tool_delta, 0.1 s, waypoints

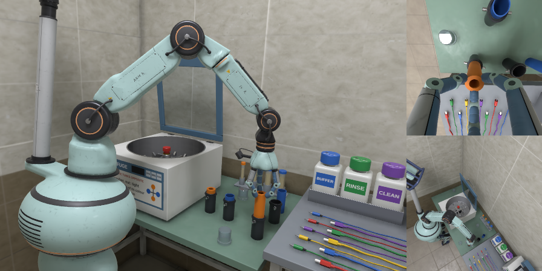R 212 413 904, 0 100 0, 88 0 47, 30, tips 0 -23 146, 20 12 146, -19 11 146. Base. Camera 1296, 1 24 97, 100 -4 0

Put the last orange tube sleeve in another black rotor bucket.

R500500554499500500486t500510496i487493494m513493493 B500500500
